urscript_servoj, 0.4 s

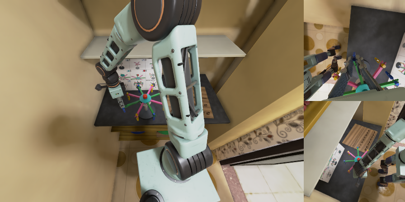R joints -9 27 26 112 -16 45 123, 417 223 202, 0 0 -100, 98 19 0, 13. Torso joints 424. Camera -7 119 752, 59 -13 -80, -22 -98 0
servoj([-0.1571, 0.4637, 0.4467, 1.9523, -0.2813, 0.7848, 2.1457])
rq_move(232)
set_torso([0.424])

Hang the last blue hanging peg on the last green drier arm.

servoj([-0.1181, 0.4535, 0.4362, 1.9762, -0.2743, 0.7677, 2.1057])
rq_move(239)
